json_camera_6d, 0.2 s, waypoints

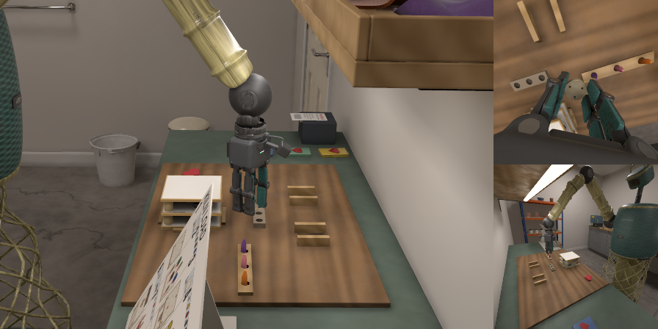R 7 77 1251, 0 93 37, -55 31 -77, 35. Base. Camera 660, 2 -93 -38
{"arm": {"position": [0.007, 0.077, 1.251], "rotation": [0.832, 0.209, -0.513, -0.554, 0.307, -0.773], "gripper": 0.035}, "base": [0.000, 0.000, 0.000]}

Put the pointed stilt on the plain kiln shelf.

{"arm": {"position": [-0.033, 0.056, 1.275], "rotation": [0.730, 0.266, -0.630, -0.684, 0.268, -0.679], "gripper": 0.030}, "base": [0.000, 0.000, 0.000]}
